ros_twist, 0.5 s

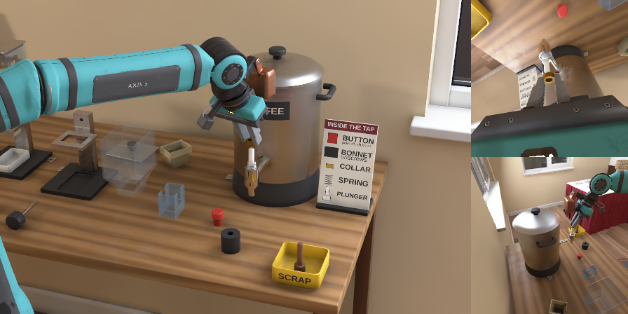R 435 -414 1024, 39 -22 -89, 50 87 0, 21. Base. Camera -1035 -530 1731, 89 9 -46, 9 -100 -2

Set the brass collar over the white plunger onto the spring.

twist: {linear: {x: -0.001, y: -0.003, z: -0.024}, angular: {x: 0.00, y: 0.00, z: 0.00}}
gripper: {position: 0.016}
cmd_vel: {linear: {x: 0.000, y: 0.000}, angular: {z: 0.000}}
